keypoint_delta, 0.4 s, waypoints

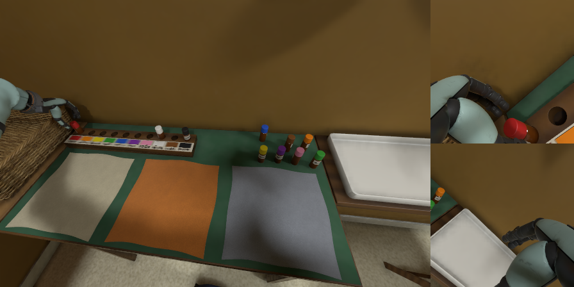R 419 209 128, 0 100 0, 19 0 98, 81, tips 13 -10 103, 18 89 104, 3 90 105. L -527 386 460, 0 100 0, -3 0 -100, 41, tips 13 -12 105, 17 -66 106, 4 -66 105. Base. Head 12 34. Camera 467, -4 76 65, 100 5 0

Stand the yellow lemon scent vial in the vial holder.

R500500500501500500501500500 L544460490501500496501500505t500501499i500500500m500500500 B500500500
